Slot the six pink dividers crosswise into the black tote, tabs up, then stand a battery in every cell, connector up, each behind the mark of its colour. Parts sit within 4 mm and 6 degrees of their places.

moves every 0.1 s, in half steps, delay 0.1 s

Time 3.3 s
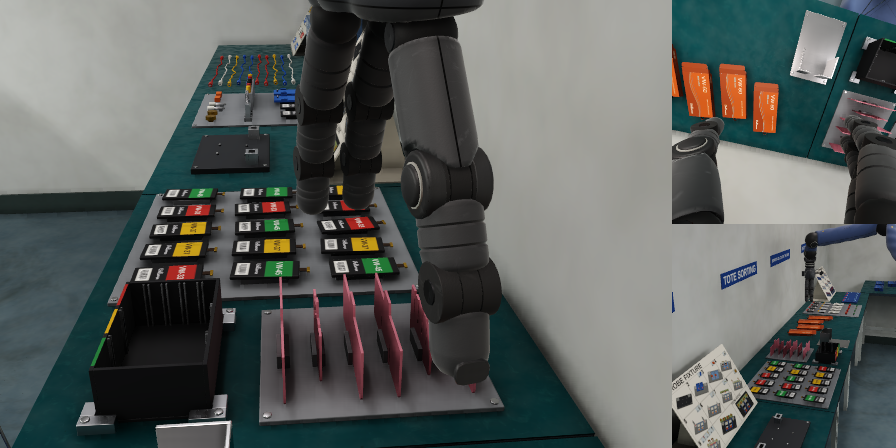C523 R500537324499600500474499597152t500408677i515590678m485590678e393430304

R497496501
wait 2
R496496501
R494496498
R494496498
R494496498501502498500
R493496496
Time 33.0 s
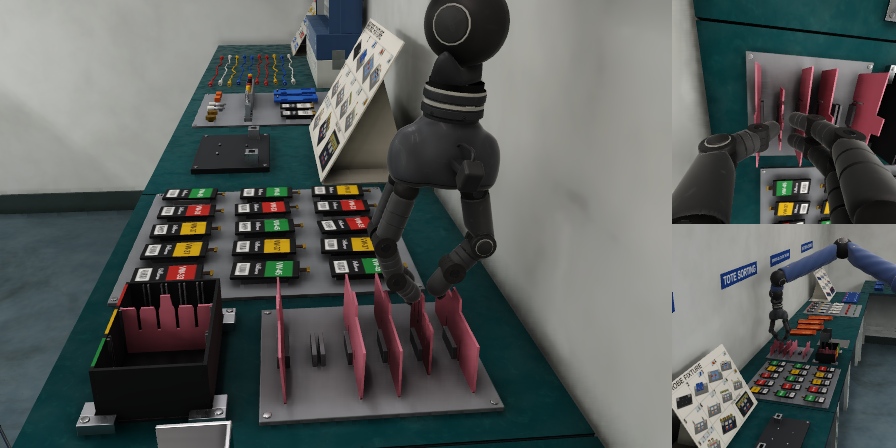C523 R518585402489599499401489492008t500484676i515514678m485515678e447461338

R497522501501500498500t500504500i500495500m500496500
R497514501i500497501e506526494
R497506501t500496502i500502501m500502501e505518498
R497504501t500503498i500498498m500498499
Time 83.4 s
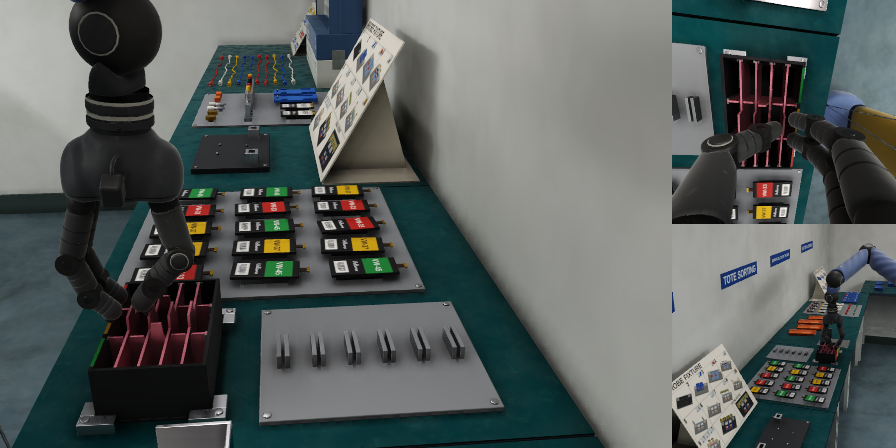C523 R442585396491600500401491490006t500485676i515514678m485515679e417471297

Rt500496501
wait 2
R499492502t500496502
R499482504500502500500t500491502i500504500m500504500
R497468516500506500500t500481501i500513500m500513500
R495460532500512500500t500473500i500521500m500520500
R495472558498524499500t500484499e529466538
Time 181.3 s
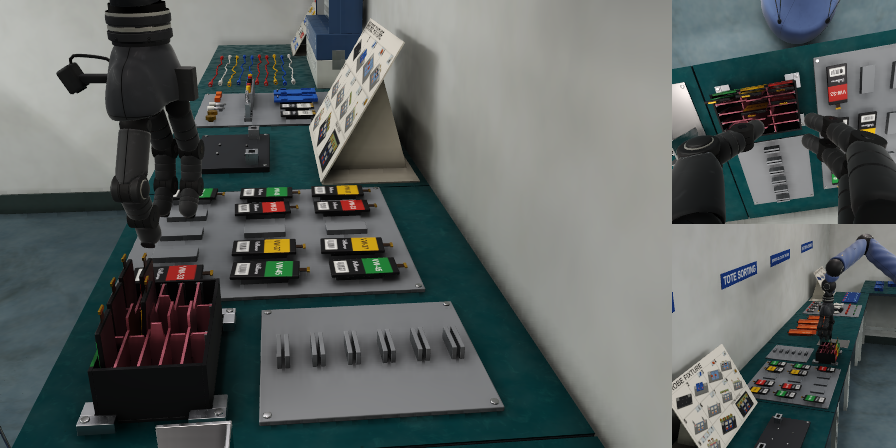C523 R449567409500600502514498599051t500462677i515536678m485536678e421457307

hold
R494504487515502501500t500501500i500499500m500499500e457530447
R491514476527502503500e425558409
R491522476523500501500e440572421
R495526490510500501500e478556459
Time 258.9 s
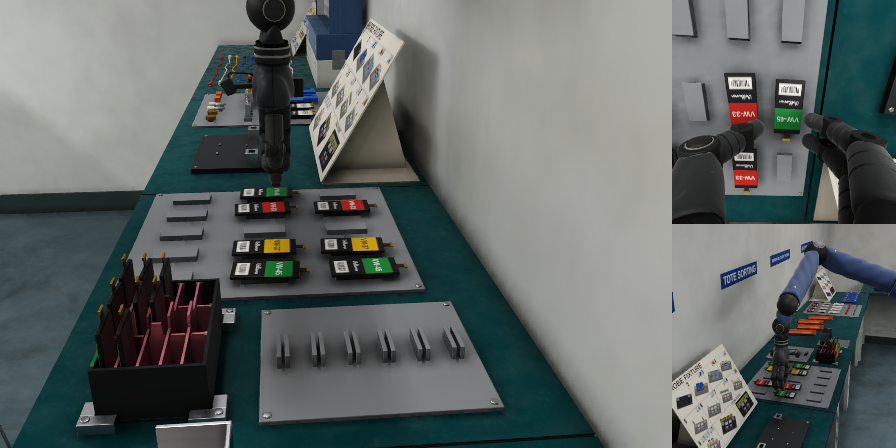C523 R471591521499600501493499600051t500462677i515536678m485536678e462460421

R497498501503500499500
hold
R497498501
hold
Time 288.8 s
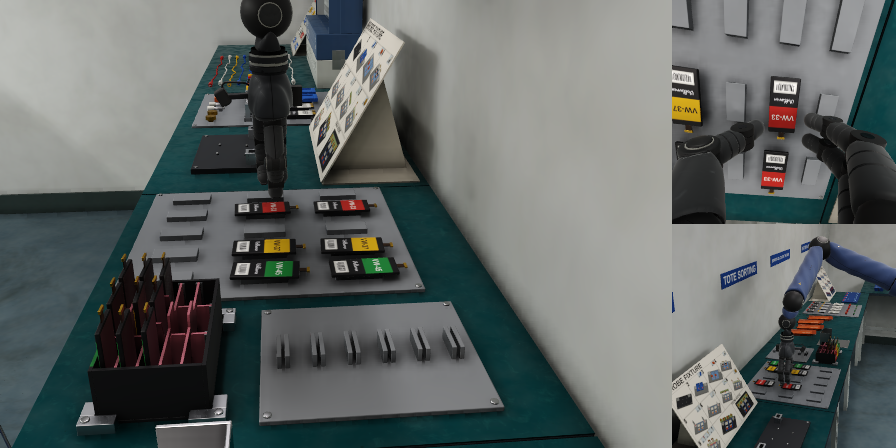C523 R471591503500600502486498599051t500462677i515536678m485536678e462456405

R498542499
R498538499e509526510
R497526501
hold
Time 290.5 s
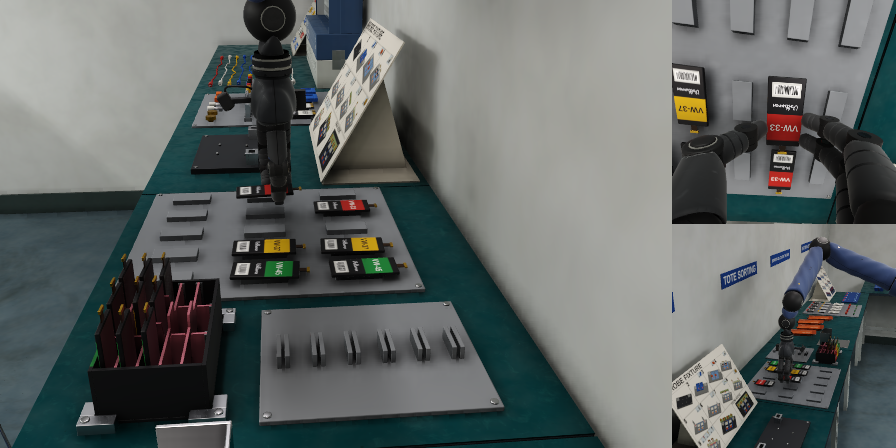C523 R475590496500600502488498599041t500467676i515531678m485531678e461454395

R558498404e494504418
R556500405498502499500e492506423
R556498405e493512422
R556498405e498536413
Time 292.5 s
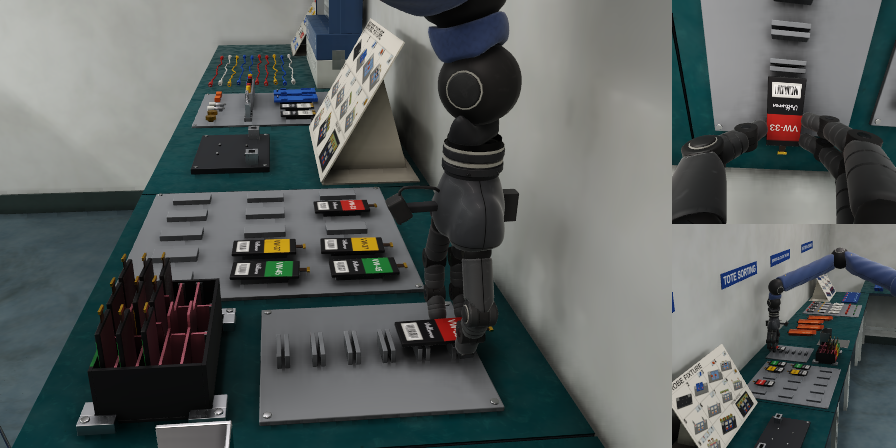C523 R529599403499600502490498599041t500467676i515531678m485531678e450475335

Rt500499500i500501500m500501500
Rt500498500i500502500m500502500
Rt500497500i500503500m500503500
Rt500497500i500503500m500503500
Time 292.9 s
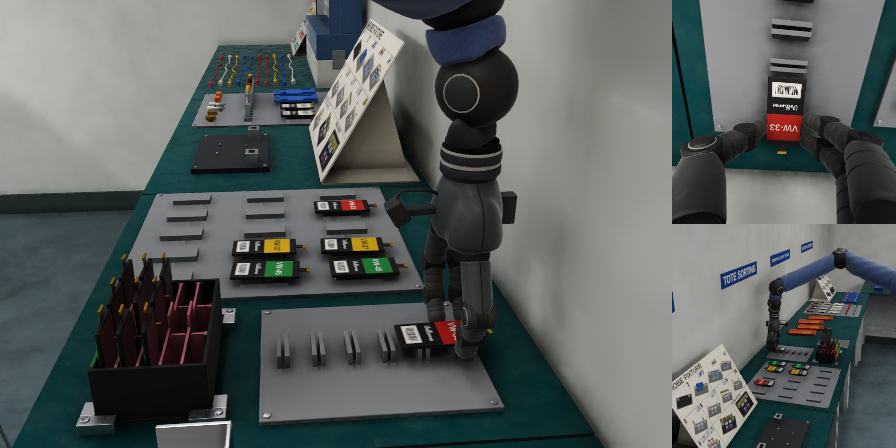C523 R529599403500600502490498600045t500465677i515533678m485533678e450475335

hold
hold
R499496502500502500500
R510498501500514500500
R523500501499526502500
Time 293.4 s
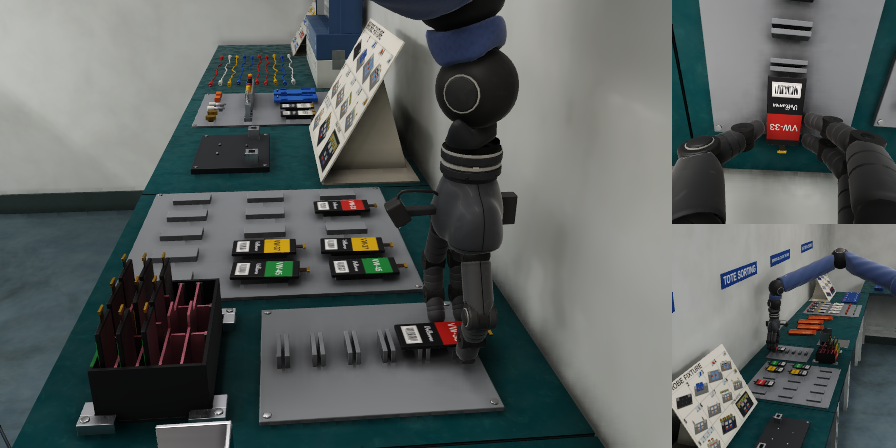C523 R529599403500600502492498600050t500463677i515536678m485535678e450475335

R529502501499530502500
R527502501500528500500
R515498499501518498500
R504496499501508498500
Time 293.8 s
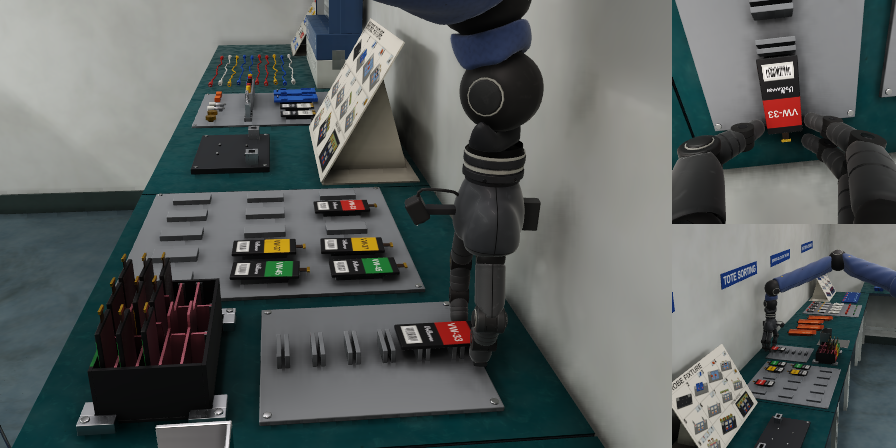C523 R535600403499600502512498599050t500463677i515536678m485536678e453478338

R497496501
hold
hold
hold
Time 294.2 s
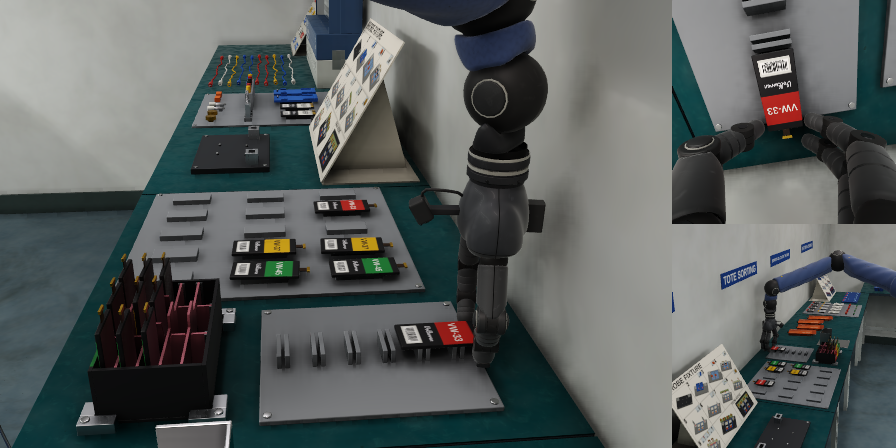C523 R535600403500600502514498599050t500463677i515536678m485536678e453478338

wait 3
Rt500505500i500495500m500495500
Ri500494500
Rt500505500i500494500m500495500
Ri500498500m500498500
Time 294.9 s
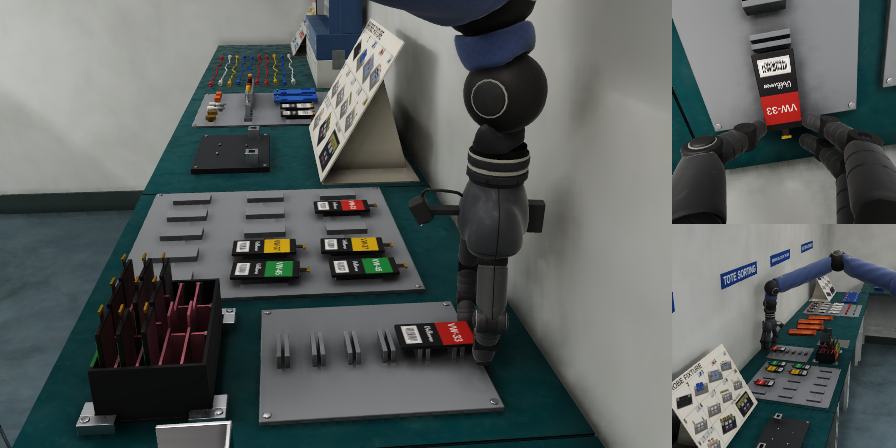C523 R535600403500600502514498599042t500467677i515532678m485532678e453478338

Rt500504499i500497499m500497499
Rt500505498i500496498m500497499
R497492503t500507498i500494498m500496499
R491476501t500506499
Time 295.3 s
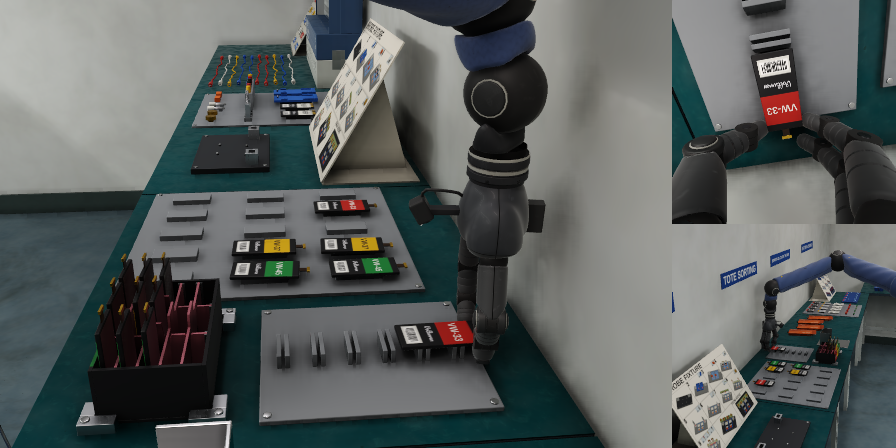C523 R535600403500600502514498599038t500469676i515532678m485528677e453478338

R483458501t500505499e494480498
R467440497i500493499
R453430497
R439436494
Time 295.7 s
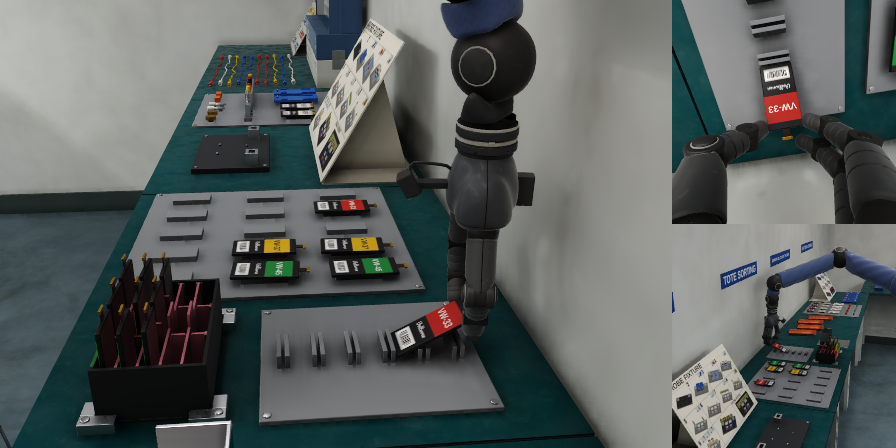C523 R529589403501600502514498599037t500469676i515532678m485526677e448472333

R430446495499500502500
R432464494e474486466
R440478496
R444486498
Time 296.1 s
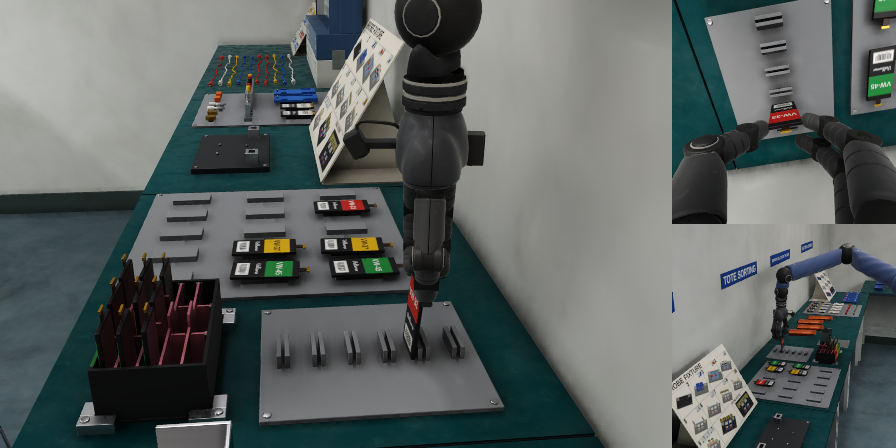C523 R517581402501600502514498599037t500469676i515531678m485526677e442469326

R446484496
R459456497
R467430504e482474490
R447430512499502502500e477472486
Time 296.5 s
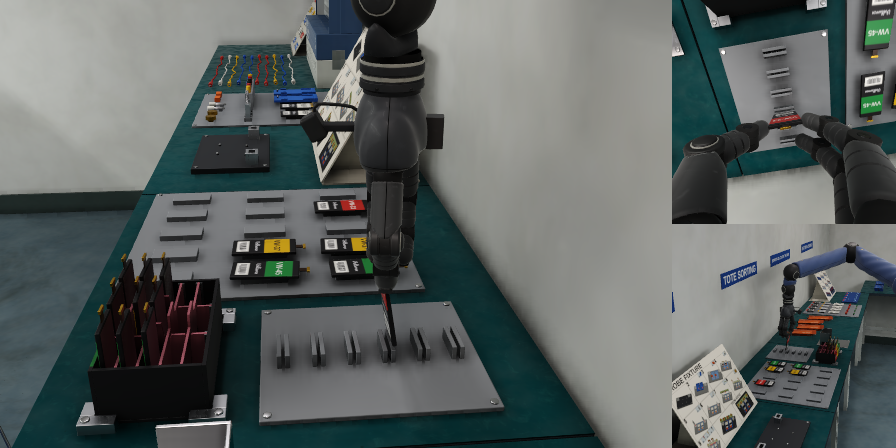C523 R508575401501600502514498599037t500469676i515531678m485526677e438468320

R416450516499504502500e472480476
R399466516499504502500e466470476
R395472517499504502500e466470476
R392478518e469486473
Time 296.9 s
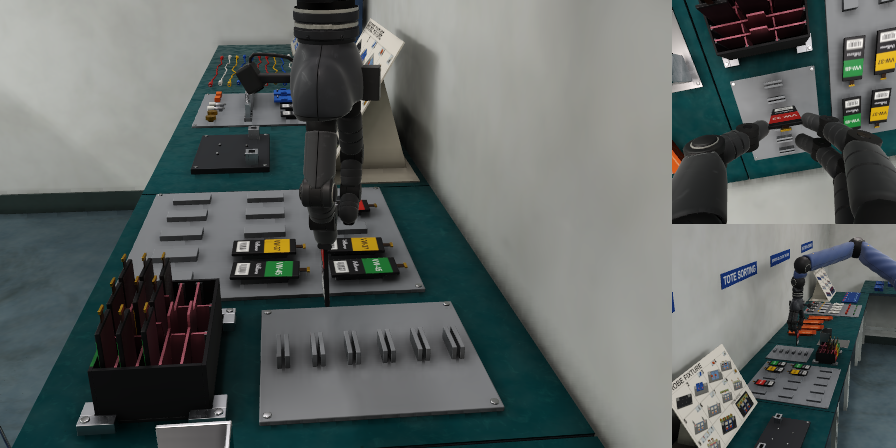C523 R491566404501600502516498599037t500469676i515531678m485526677e431461315

R392484520501502503500e474500472
R392488520e477504473
R392492518e476488483
R403494518e476476490
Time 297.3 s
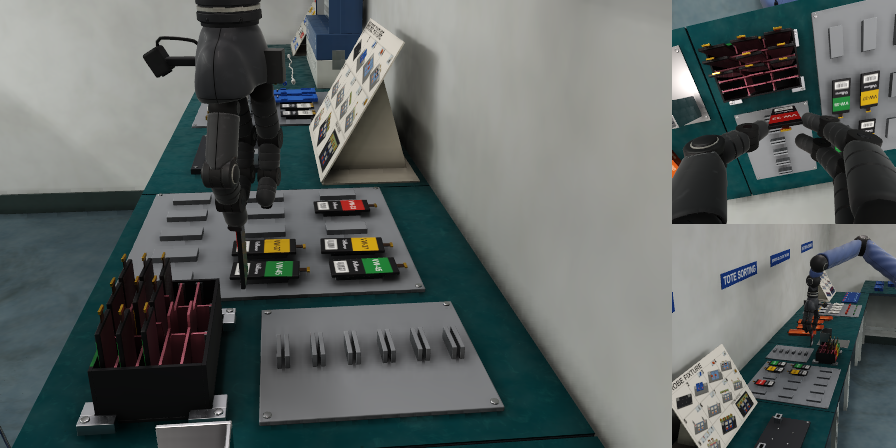C523 R469563408501600502518498598037t500469676i515532679m485526677e425459310

R421496515e481482494
R453498509
hold
hold
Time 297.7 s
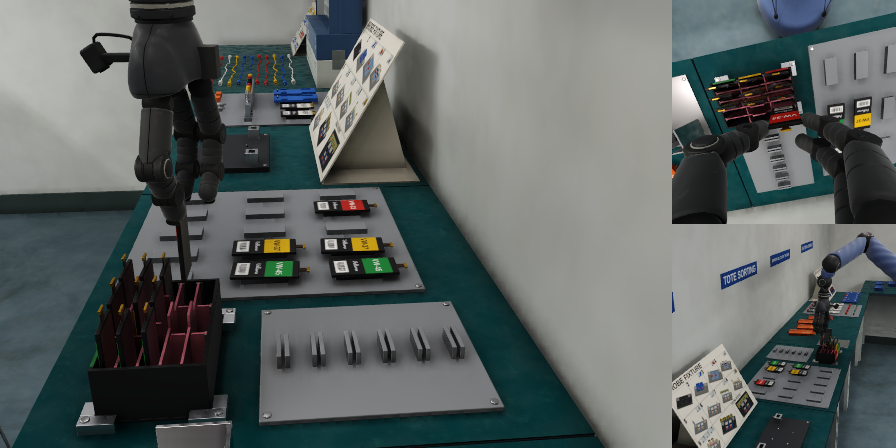C523 R455563410501600502518498598037t500469676i515532679m485526677e421455308

hold
hold
R497496503
hold
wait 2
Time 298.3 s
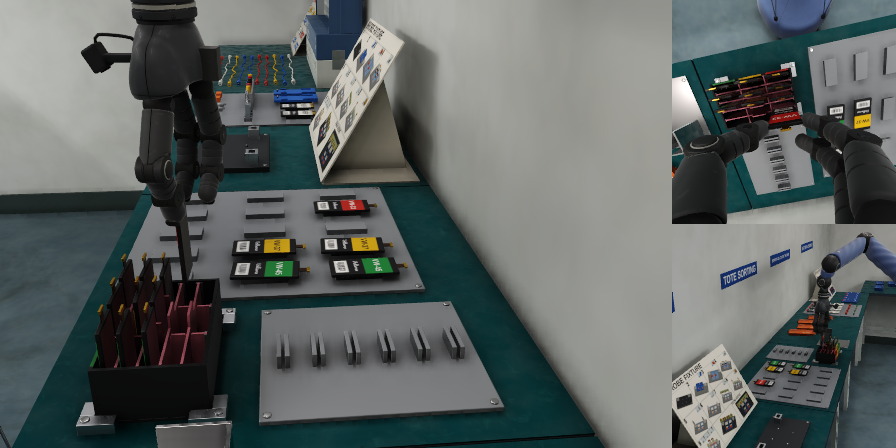C523 R455563410500600502518498598037t500469676i515532679m485526677e421455308

R495522502499500502500
R494546504501500504500
R494560504501500504500e518530502
R496558501e516528503
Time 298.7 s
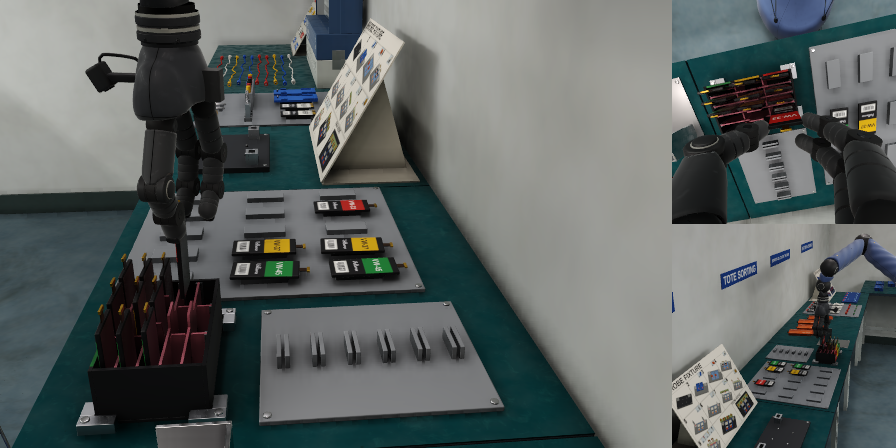C523 R455571410497600502518498598037t500469676i515532679m485526677e424458309

R496548501e511526498
R496536501
R496524501
R497514501
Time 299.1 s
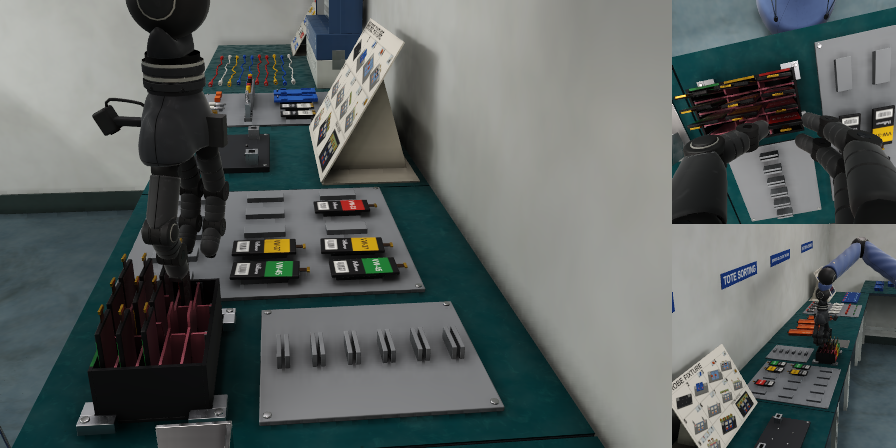C523 R454580410497600502518498598037t500469676i515532679m485526677e427462310

R499508504
R497506503
R497506501
R497506501
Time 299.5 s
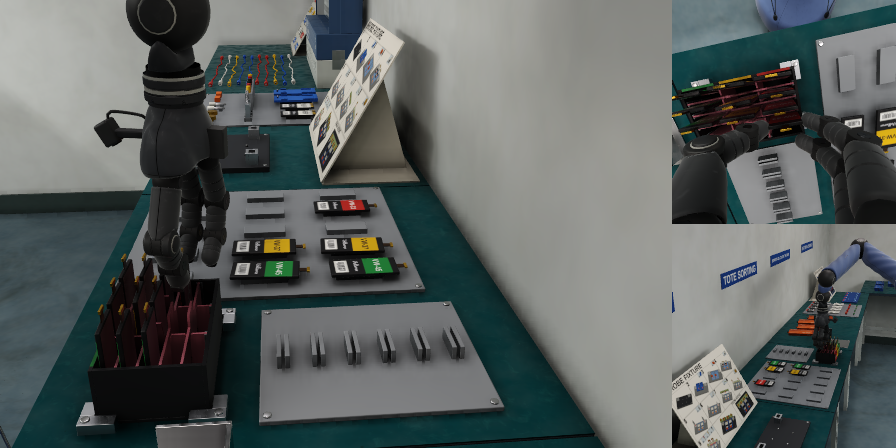C523 R454582410497600502518498598037t500469676i515532679m485526677e427463310

Ri500492498m500499500
R497500501
hold
hold
R497498501
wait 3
Rt500504500i500494499
Rt500502500i500497500
Rt500499500i500501500
Rt500498500i500502500m500502500
Rt500497500i500503500m500504500
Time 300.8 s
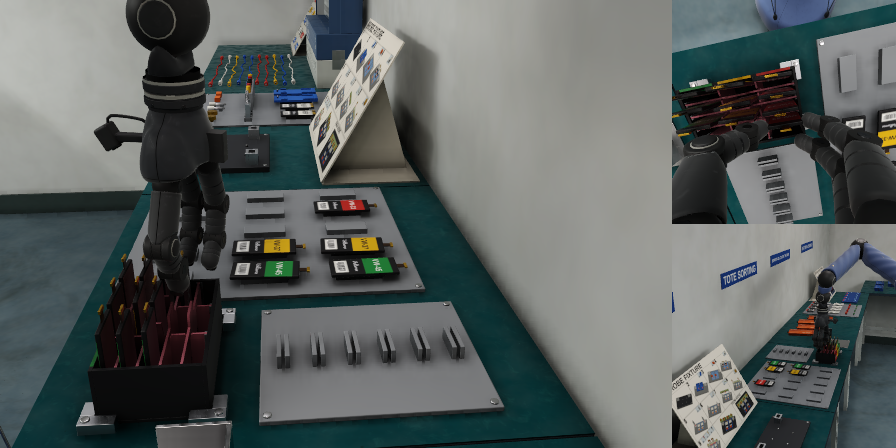C523 R454583410497600502518498598038t500468677i515533679m485526677e427463310

Rt500496500i500504500m500505500
Rt500497500i500503500m500505500
Ri500500499m500505501
Rm500504501
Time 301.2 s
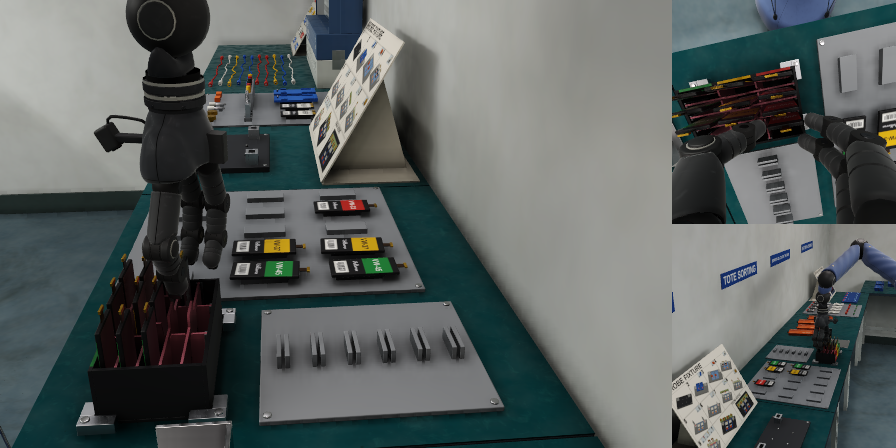C523 R454583410497600502518498598047t500464677i515536678m485532677e427464310

R499494502
R499488502m500502500
R497476501
R497464501
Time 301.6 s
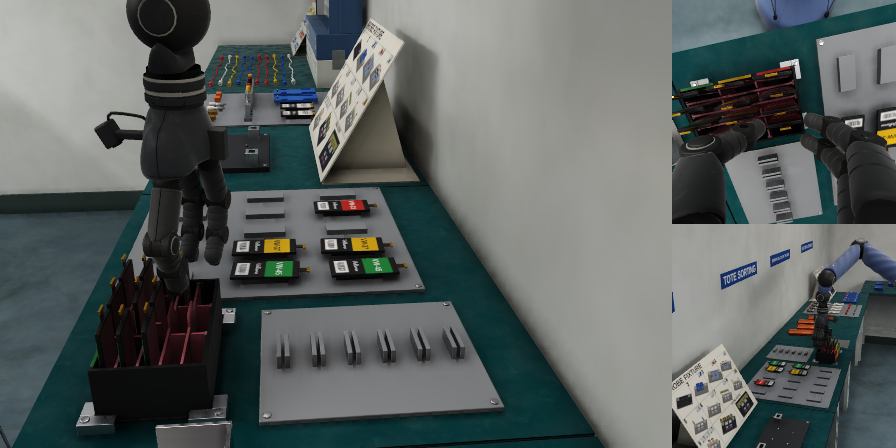C523 R455582410497600502518498598048t500464677i515535678m485534678e427463310

R497454501
R498448506t500498500i500501500m500501500
R504452527e502470518
R509462554499498497500m500501500e522462546
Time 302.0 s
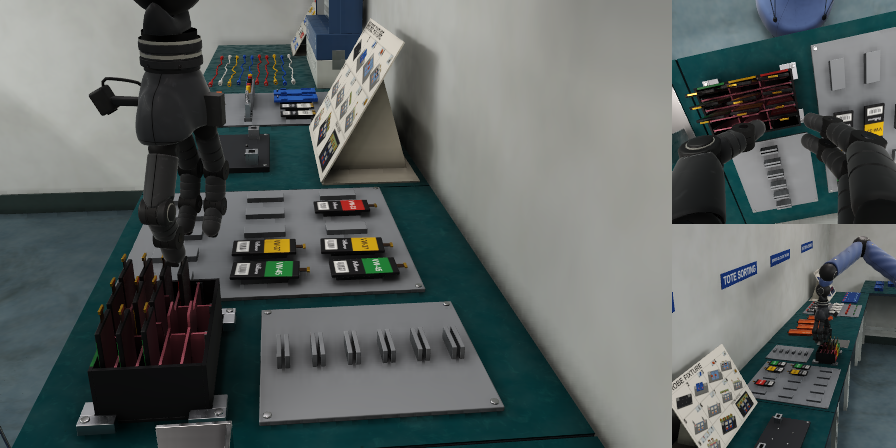C523 R455571412498600503518498598050t500463677i515535678m485535678e425458311

R513474568499496497500e533466558
R512482565499496497500e533476553
R507488541
R501494515501498498500
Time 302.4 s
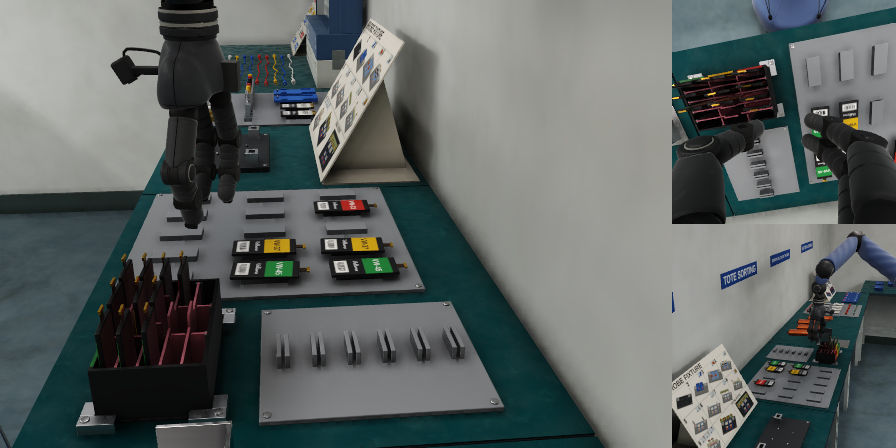C523 R458568424499600501515499599051t500462677i515536678m485536678e431452321

hold
hold
hold
hold
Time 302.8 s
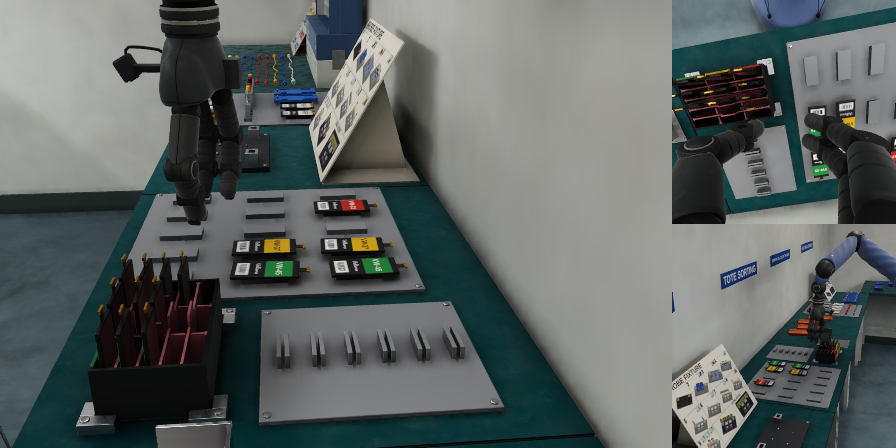C523 R458568424500600502515498599051t500462677i515536678m485536678e432451322

hold
hold
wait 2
R487500502509492499500t500501500
R478504503517482499500t500504499i500498500m500497500
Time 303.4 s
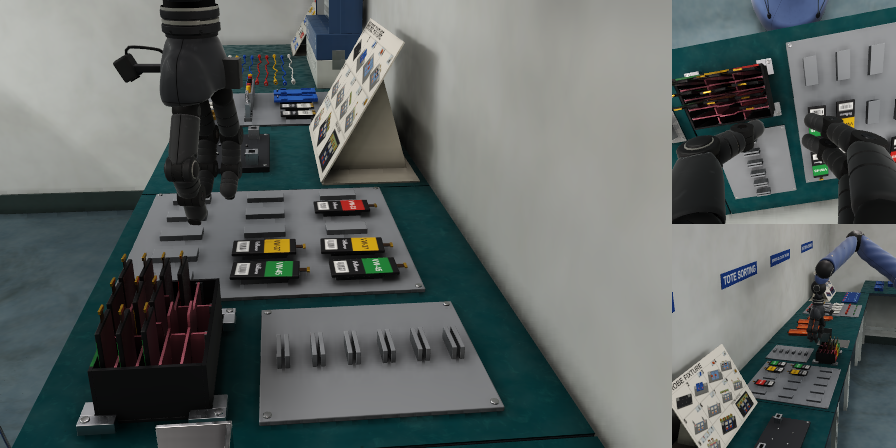C523 R458568424500600502514498599051t500462677i515536678m485536678e431453320

R473508499523476500500t500501500i500499500m500499500
R473510499523476500500
R477514500522480499500m500501500
R480518502517484499500
